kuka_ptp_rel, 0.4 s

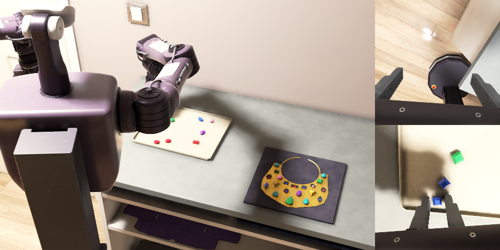R joints 84 18 -108 48 -71 8 44, 616 -194 21, 0 0 -100, -98 19 0, 23. L joints 123 39 -124 106 -72 21 153, 477 195 200, 0 0 -100, 0 -100 0, 110. Torso joints 783. Base. Camera -1090 -348 1320, 78 2 -63, 0 -100 -3

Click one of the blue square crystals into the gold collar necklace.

R: PTP_REL {A1 0.10, A2 0.07, A3 0.05, A4 0.15, A5 -0.10, A6 -0.02, A7 0.05}
R: GRIP(0.3)
